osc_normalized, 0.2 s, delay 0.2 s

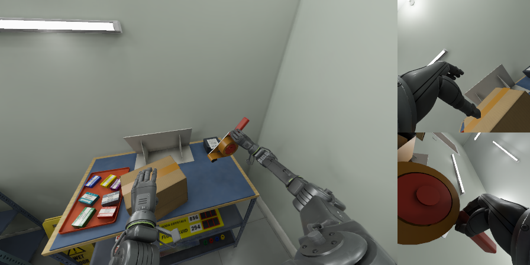R 601 -508 1166, 99 -13 8, 6 81 58, 16, tips 13 24 105, 17 53 105, 4 53 106, -10 52 100, -23 51 92. L 439 -42 1208, 73 -22 -65, -62 19 -76, 81, tips 13 10 103, 18 -88 105, 3 -90 105, -11 -90 102, -24 -88 86. Base. Head -27 33. Camera 133 -45 1592, 74 -38 -55, -46 -89 0

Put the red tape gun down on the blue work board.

[-0.117, -0.047, -0.303, 0.092, 0.203, -0.144, 0.98, 0.000, 0.000, 0.000, 0.000, 0.000, 0.000, 0.000, 0.000, 0.000, 0.000, 0.000, 0.000, 0.000, 0.000, 0.000, 0.000, 0.000, 0.000, 0.000, 0.000, 0.000, -1.00, 0.000, 0.000, 0.000, 0.000, 0.000, 0.000, 0.000, 0.000, 0.000, 0.000, 0.000, 0.000, 0.000, 0.000, 0.000, 0.000, 0.000, 0.000, 0.000, 0.000]
